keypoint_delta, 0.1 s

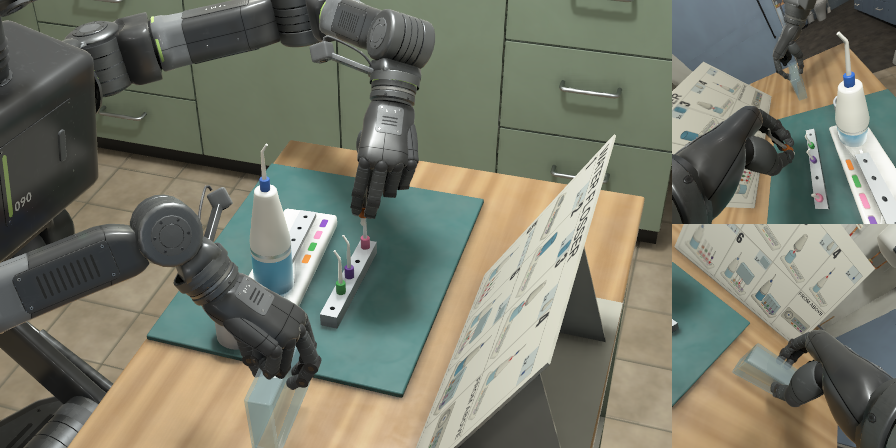R -99 846 862, 0 100 0, 96 0 -28, 28, tips 15 24 124, 24 67 125, 6 67 125, -10 43 56, -22 42 51. L 7 806 1129, -19 98 -9, 3 10 99, 3, tips 15 -37 124, 24 -55 125, 6 -56 125, -10 -43 56, -22 -41 51. Base. Camera 954, -2 60 80, 100 4 0

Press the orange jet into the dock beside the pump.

R499499500515501496487501504t501515496i499493498m500493497r500499500l500500500 L485507519504501481515501491t503480492i498510496m500511494r500500500l501500501 B500500500
